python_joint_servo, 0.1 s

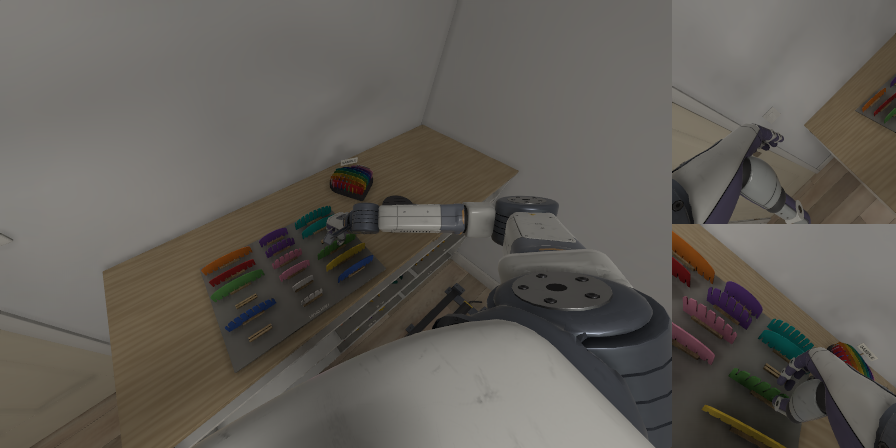R joints 44 57 -73 110 29 -54 57, 516 -236 67, -1 0 -100, 99 15 -1, 15, tips 15 36 125, 21 66 125, 4 66 125, -10 41 67, -21 38 63. L joints -51 79 97 111 93 -99 10, 357 513 489, 0 0 -100, -100 0 0, 96, tips 15 12 123, 21 -106 124, 4 -106 125, -13 -107 122, -28 -104 102. Torso joints 831. Base. Head -26 50. Camera 119 -34 688, 57 -28 -77, -44 -90 0
right.servo_j([0.770, 1.000, -1.273, 1.923, 0.499, -0.938, 1.002])
right.gripper.move(0.015)
right.move_thumb(0.015, 0.036, 0.125)
right.move_index(0.021, 0.066, 0.125)
right.move_middle(0.004, 0.066, 0.125)
right.move_ring(-0.010, 0.041, 0.067)
right.move_little(-0.021, 0.038, 0.063)
left.servo_j([-0.886, 1.375, 1.697, 1.935, 1.623, -1.727, 0.172])
left.gripper.move(0.096)
left.move_thumb(0.015, 0.012, 0.123)
left.move_index(0.021, -0.106, 0.124)
left.move_middle(0.004, -0.106, 0.125)
left.move_ring(-0.013, -0.107, 0.122)
left.move_little(-0.028, -0.104, 0.102)
torso.move(0.831)
base.move(0.000, 0.000, 0.000)
head.move(-0.460, 0.879)

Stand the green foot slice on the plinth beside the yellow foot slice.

right.servo_j([0.788, 1.003, -1.296, 1.922, 0.497, -0.932, 1.014])
right.move_middle(0.005, 0.065, 0.125)
right.move_ring(-0.011, 0.040, 0.067)
head.move(-0.459, 0.879)
